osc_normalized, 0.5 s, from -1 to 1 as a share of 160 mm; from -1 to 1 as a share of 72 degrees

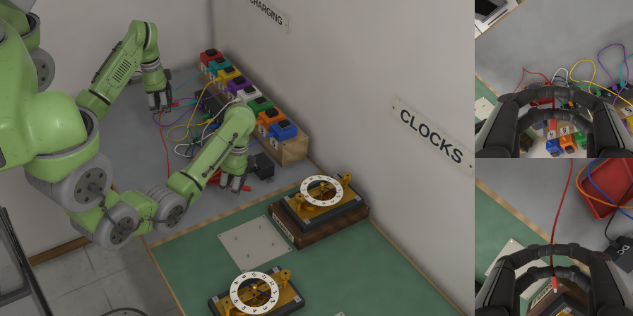R 520 11 898, -4 7 -100, 75 66 1, 0, tips 19 -4 131, 18 5 131, -18 8 130, -18 -9 130. L 444 314 1006, 12 -7 -99, 49 87 0, 0, tips 19 4 131, 18 -4 131, -18 -7 130, -18 7 130. Base. Camera 24 -906 1966, 36 64 -68, 87 -49 -1

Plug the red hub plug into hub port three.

[-0.272, -0.485, 0.614, -0.097, -0.138, 0.336, 0.99, 0.001, -0.127, 0.097, 0.000, 0.166, 0.155, 0.000, 0.149, 0.136, 0.000, -0.149, 0.131, 0.062, -0.257, 0.137, -0.019, -0.048, 0.113, 1.00, 0.000, 0.000, 0.000, 0.000, 0.000, 0.000, 0.000, 0.000, 0.000, 0.000, 0.000, 0.000, 0.000, 0.000, 0.000]
